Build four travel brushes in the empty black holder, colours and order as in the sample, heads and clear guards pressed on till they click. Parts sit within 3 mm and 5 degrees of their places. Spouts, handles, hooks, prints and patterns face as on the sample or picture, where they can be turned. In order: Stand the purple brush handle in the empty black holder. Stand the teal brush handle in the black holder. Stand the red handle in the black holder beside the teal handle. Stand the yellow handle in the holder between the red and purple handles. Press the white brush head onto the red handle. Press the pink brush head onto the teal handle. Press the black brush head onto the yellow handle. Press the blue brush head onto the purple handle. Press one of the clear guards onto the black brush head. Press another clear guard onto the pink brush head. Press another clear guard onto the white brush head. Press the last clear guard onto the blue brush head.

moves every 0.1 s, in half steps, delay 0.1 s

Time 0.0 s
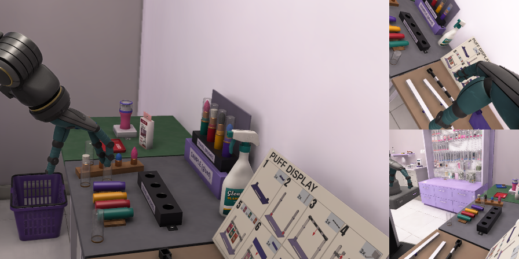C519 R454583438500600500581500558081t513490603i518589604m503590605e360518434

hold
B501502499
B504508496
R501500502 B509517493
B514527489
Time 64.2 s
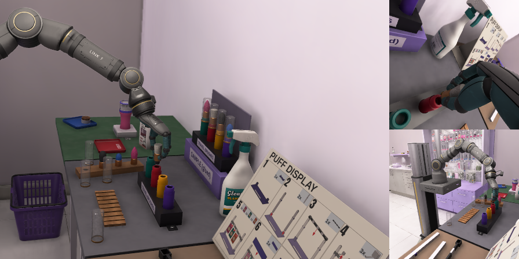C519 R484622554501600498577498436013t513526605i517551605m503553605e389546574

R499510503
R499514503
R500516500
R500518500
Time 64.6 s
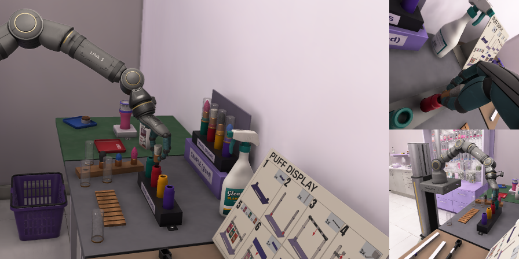C519 R484623554500600498577499436013t513526605i517551605m503553605e390547574

R502518499
R500518500
R500518500
R499516498
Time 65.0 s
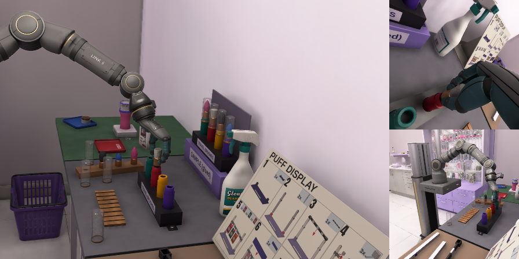C519 R484626554500600498577499436013t513526605i517551605m503553605e390548575

hold
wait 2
R502502499t500511497i500494498m501495498
R502500499t500504499i500498499m500498499
Rt500499500i500501500m500501500
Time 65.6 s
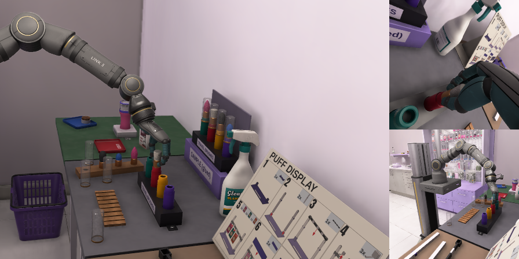C519 R484627554500600498577499436014t513526605i518551605m503553605e391549575

R500500500t500499500i500501500m500501500
Rt500498500i500502500m500502500
R499496498t500498500i500502500m500502500
R499482498t500494500i500506500m500506500
R501462497i500506500
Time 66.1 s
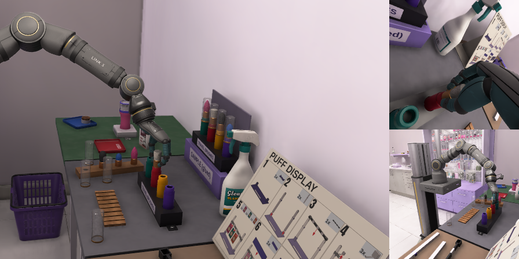C519 R484627554500600498577499436021t513522605i518555605m503557605e390548575

R500440500i500505500m501504500
R500424500
R498406504498498501500
R495390510500496500500
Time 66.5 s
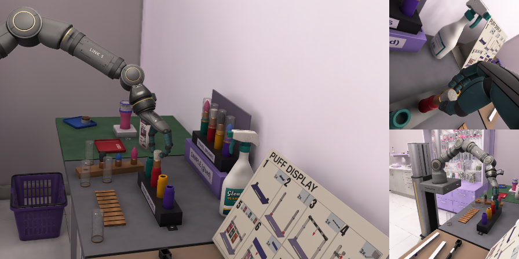C519 R484617554500600498577499437029t513518605i518560605m503561605e388544573

R486384530500492500500
R476392551501490502500
R463426580501486502500
R453468601501484502500
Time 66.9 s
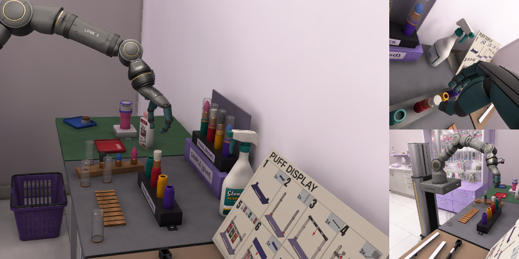C519 R481600561500600498580499440029t513518605i518560605m504561605e382537573

R448514612503484501500
R447546614502484499500
R450570608503486501500
R452582604500486500500
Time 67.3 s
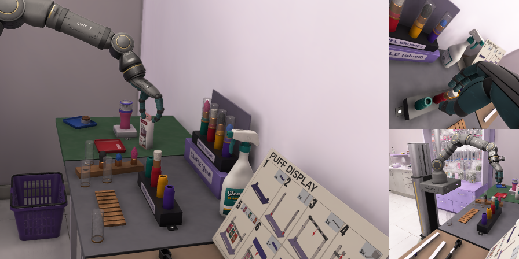C519 R473604578500600499585499447029t513518605i518560605m504561605e375535578

R455592597501486502500
R457598592501486502500
R462596581503486501500
R468590568502488499500
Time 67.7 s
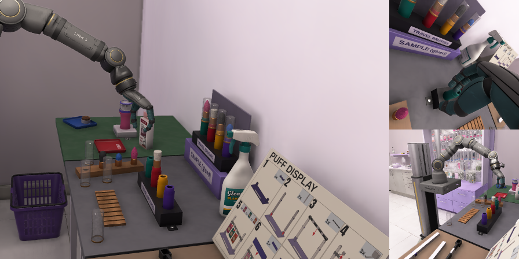C519 R467619593499600499589500454029t513518605i518560605m504561605e373539585

R477574550502490499500
R484556531502492499500
R494534516
hold
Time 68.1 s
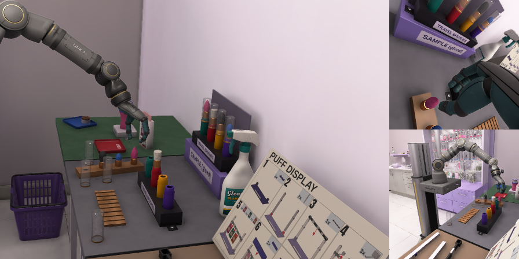C519 R464629600500600500591500458029t513518605i518560605m504561605e373544590

hold
hold
hold
R499514498
R500532500
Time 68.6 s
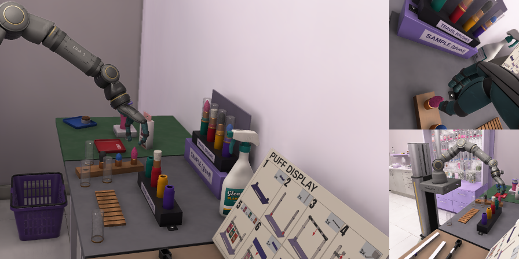C519 R464630600500600500591500458029t513518605i518560605m504561605e373544590

R500556500
R500568500
R501572497
R501566497
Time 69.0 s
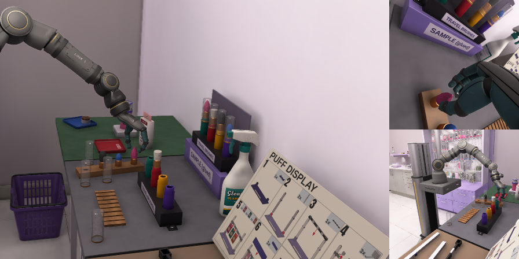C519 R464639600500600500591500458029t513518605i518560605m504561605e375549593

R501550497
R499534498
R500518500
hold
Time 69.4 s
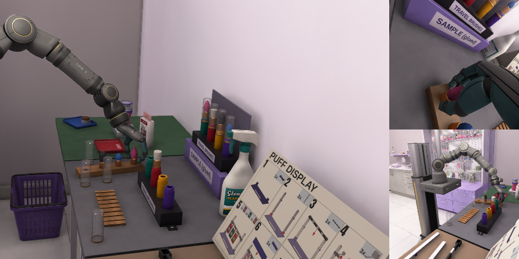C519 R463646600500600500591500458029t513518605i518560605m504561605e376553594

hold
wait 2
Rt500507500i500496501m500495500
hold
Rt500507500i500495500m500495500
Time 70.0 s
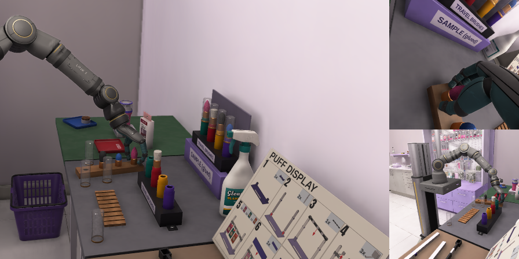C519 R464646600500600500591500458025t513521605i518558606m504558605e376554594

Rt500506500i500493500m500495500
Rt500505500i500493500m500495500
Rt500500499i500493500m500499500
Rt500506498i500497499m500498499
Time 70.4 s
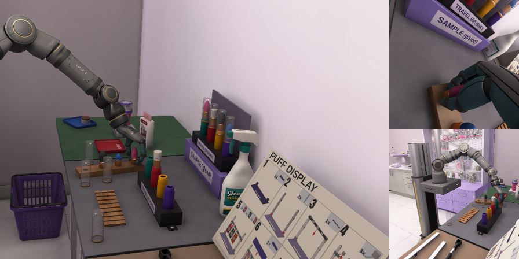C519 R464646600500600500591500458015t513525605i518552606m504554606e376554594

Rt501512496i499495497m500497498
Rt501514496
Rt501512497
R501490497i500494498m500496499
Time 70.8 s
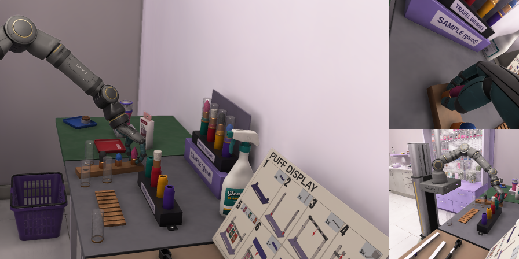C519 R463646600500600500591500458014t513527604i517552605m503554605e376554594

R501472497t500510497
R506448487
R516426469
R528412444
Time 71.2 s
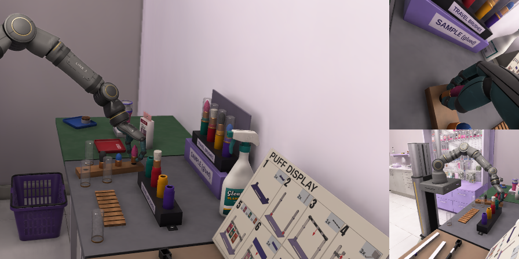C519 R464642600500600500591500458014t513527604i518552605m503554606e375550592

R539406420498500501500
R547408403
R554414392
R555428389497500499500
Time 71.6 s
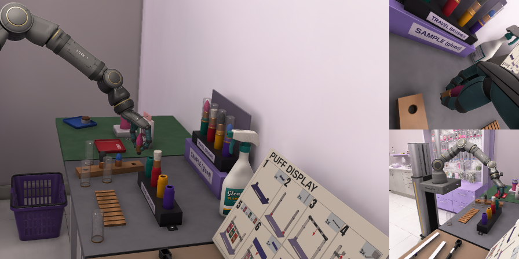C519 R469628588500600500591500458014t513527604i518552605m503554606e378542583

R554448392
R544472410
R531498437
R518512465
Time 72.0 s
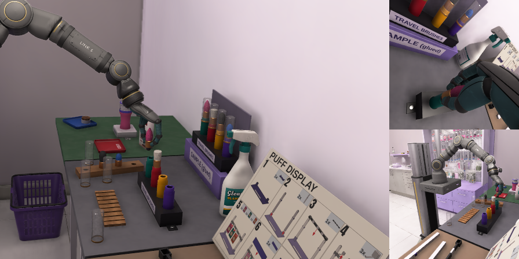C519 R477620572500600499591499458014t513527604i518552605m503554606e382539575

R508514483
hold
hold
hold
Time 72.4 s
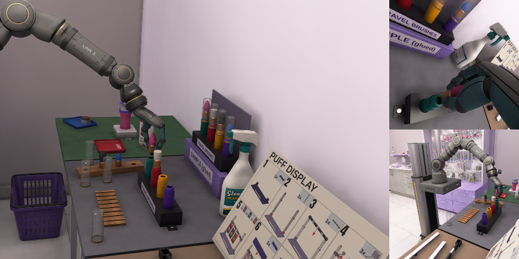C519 R479622569500600498591499458014t513527604i518552605m503554606e384540575

hold
R500500500497500499500
R499502503
R499504503494500499500
R499508503t501509497m501495497
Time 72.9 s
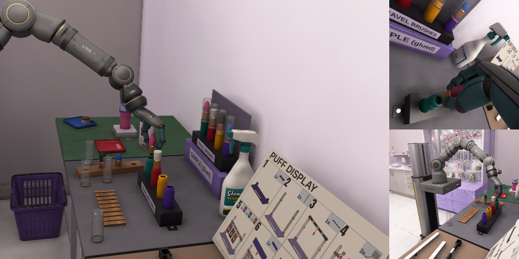C519 R479622569501600497591498458014t513527604i518552605m503554606e383541576

R498512501496500500500
R500514500
R500516500
R500516500
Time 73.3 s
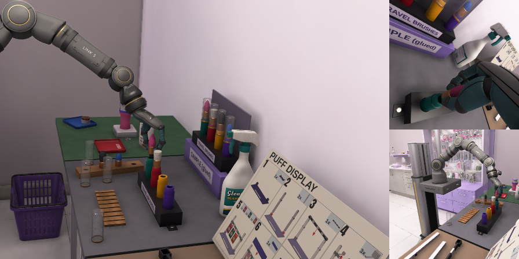C519 R479624570500600495591498458014t513526604i518552605m504554605e384542577

R499518498t501511497m500496499
R499518498
R501518497
R502516499m500495499
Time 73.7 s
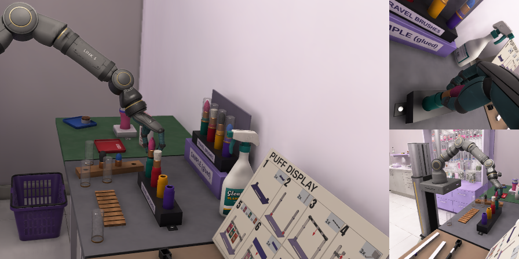C519 R478627570500600495591498458014t513527604i518552605m504554605e384543578

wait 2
Rt501513496i499492498m500494498
Rt501514496
hold
Ri500492497
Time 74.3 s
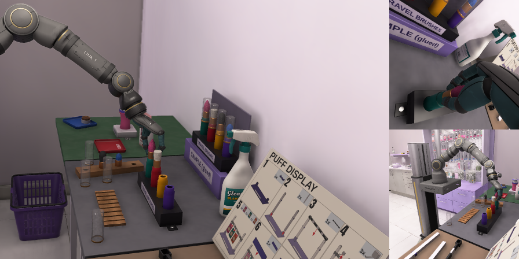C519 R479628570501600495591497459013t513527604i518551605m503554605e385544578

R499506498t501510497i500494498m500496498
R499502498t500504499i500498499m500498499
R499500498t500499500i500501500m500501500
Rt500499500i499502500m500501500
Rt500498500i499502500m500502500
R500498500t500498500i500502500m500503500
R500496500t500494500i500507500m500506500
R502480499t500494500
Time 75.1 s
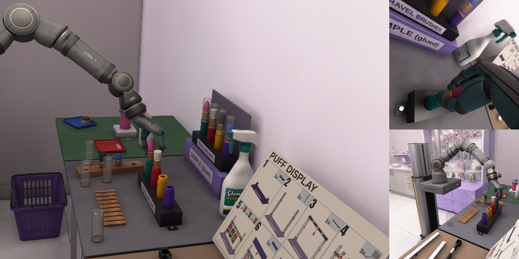C519 R478628570500600495591498458022t513523605i517555605m503558605e385543578

R502462499i500505500m500502500
R502440499
R499424498
R496406500
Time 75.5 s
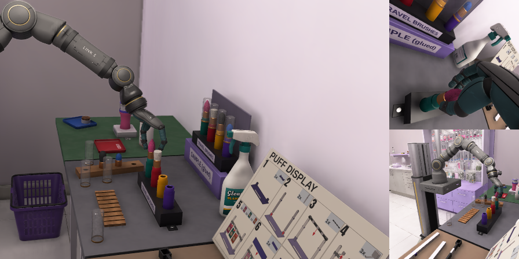C519 R479620570501600495591498459029t512518604i517560605m503560605e383540576

R490392504
R478380510
R460382519503500501500
R431408530
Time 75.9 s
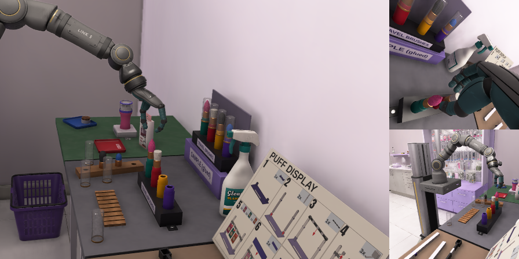C519 R476603571501600495591497459029t512518604i517560605m503560605e376533573

R408448542
R394496549503500501500
R390538551504500502500
R395570548
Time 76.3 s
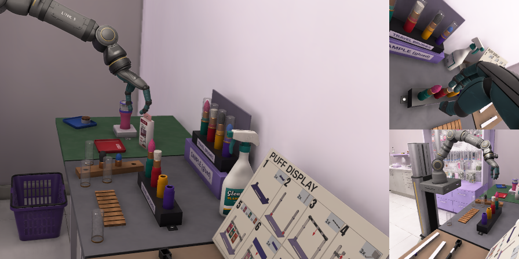C519 R461599578501600497591498459029t512518604i517560605m503560605e364525572

R403590545504500502500
R413602542
R421610536503500501500
R436610529
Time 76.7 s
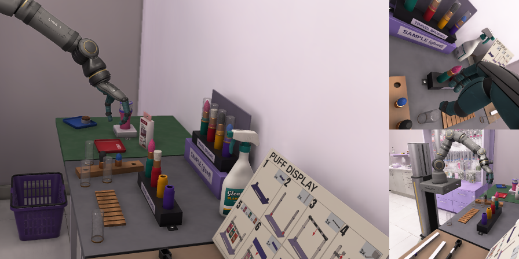C519 R447613585500600499591499459029t512518604i517560605m503560605e358525576

R451602520503500501500
R470584512
R483562506
R492538503
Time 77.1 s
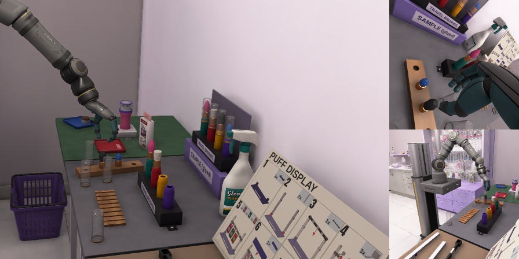C519 R441627588500600500591500459029t512518604i517560605m503560605e357530584

hold
hold
hold
hold
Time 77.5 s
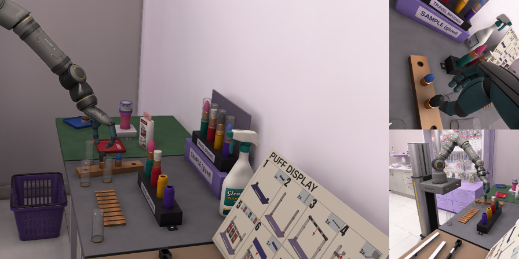C519 R440630588500600500591500459029t512518604i517560605m503560605e357531585

R502514499
R502532499
R501554497
R501568497
R501572497
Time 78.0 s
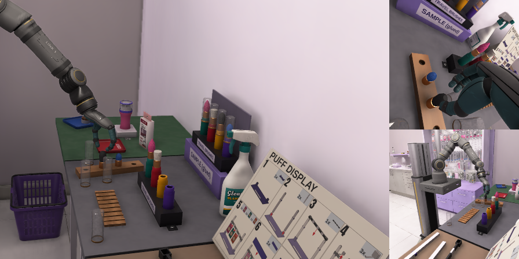C519 R440635588500600500591500459029t512518604i517560605m503560605e359535589

R502566499
R500550500
R500534500
hold
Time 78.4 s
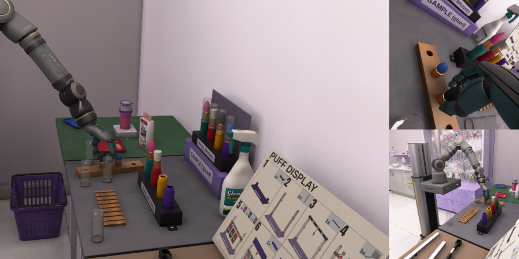C519 R440645588500600500591500459029t512518604i517560605m503560605e361541594

R501508497
hold
hold
hold
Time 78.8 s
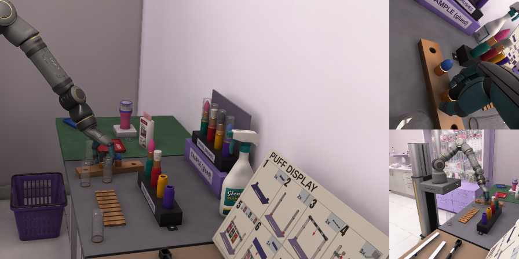C519 R440646588500600500591500459029t512518604i517560605m503560605e362542594

Rt500503500i500497500m501498500
Rt500505500i500495500m501495500
Rt500505500
Rt500505500i500495500m500496500
Rt500504500i500495500m500496500
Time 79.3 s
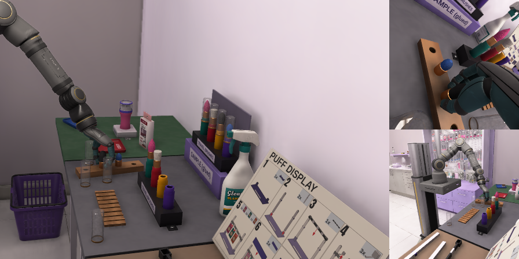C519 R440646588500600500591500459019t513523605i517555605m504556605e362542594

Rt500504500i500495500m500496500
Rt500499500i501500500m500495500
Rt500504499i500498499m500500499
Rt501510497i500495498m500499499
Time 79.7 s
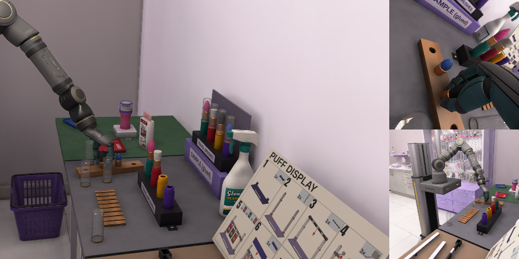C519 R440646588500600500591500459017t513523605i518553605m504553605e362542594

Rt501512497i500494498
R502496499t501510497m500498499
R502480499i499494498m500497499
R503458498i499493498
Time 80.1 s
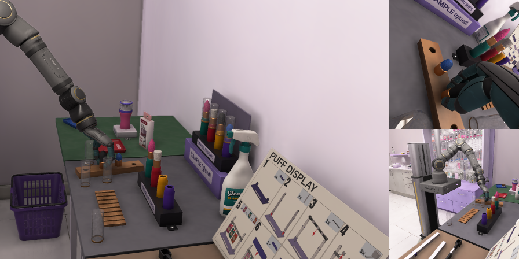C519 R440646588500600500591500459015t513526604i518553605m504554605e362542594

R510428489500498500500
R520402480500494500500t501510497
R537388462500492500500
R554384444500490500500m500496499
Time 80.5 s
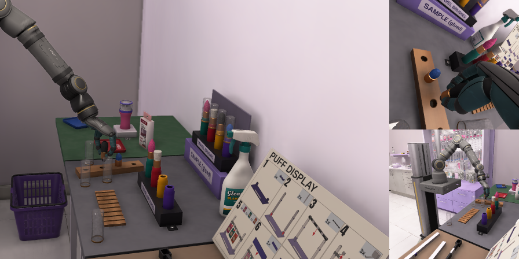C519 R443633586500600500592500461015t513526604i518552605m504554605e360533586

R570392427500490500500
R580400418500488500500i500492498
R589410410500488500500t500511497
R593420405497488499500
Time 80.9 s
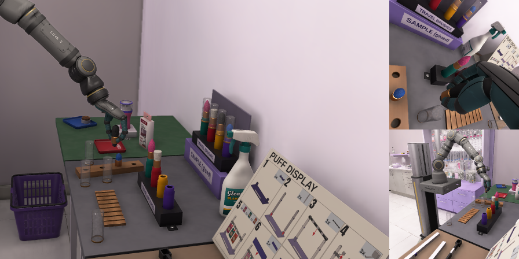C519 R454617575500600500594500466014t513526604i518552605m503553605e365525572

R597432400499488498500m500496498
R601444398499486498500
R603458394499486498500t501512496i499492497
R606474392499486498500
